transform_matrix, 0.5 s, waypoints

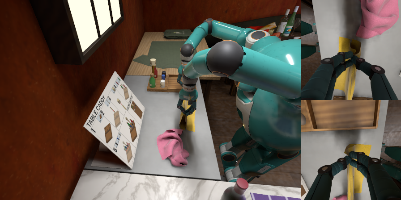R 398 -226 102, -2 0 -100, -100 0 2, 0, tips 0 -7 145, 12 4 146, -12 4 147. L 398 25 103, -1 0 -100, 100 0 -1, 0, tips 0 9 145, 12 -3 146, -12 -1 147. Base. Camera 484 719 711, 11 -78 -61, -99 -11 -4
right matrix: -0.002 -1.000 -0.024 0.398 -1.000 0.002 0.001 -0.226 -0.001 0.024 -1.000 0.102; gripper: 0.000; thumb: 0.000 -0.007 0.145; index: 0.012 0.004 0.146; middle: -0.012 0.004 0.147
left matrix: -0.003 1.000 -0.013 0.398 1.000 0.003 0.002 0.025 0.002 -0.013 -1.000 0.103; gripper: 0.000; thumb: 0.000 0.009 0.145; index: 0.012 -0.003 0.146; middle: -0.012 -0.001 0.147
base: 0.000 0.000 0.000

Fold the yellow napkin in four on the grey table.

right matrix: -0.011 -1.000 -0.013 0.474 -1.000 0.011 0.001 -0.226 -0.001 0.013 -1.000 0.034; thumb: 0.000 0.009 0.137; index: 0.012 -0.007 0.141; middle: -0.012 -0.008 0.141
left matrix: -0.002 1.000 -0.010 0.475 1.000 0.002 0.003 0.024 0.003 -0.010 -1.000 0.034; thumb: 0.000 -0.007 0.138; index: 0.012 0.007 0.141; middle: -0.012 0.011 0.140
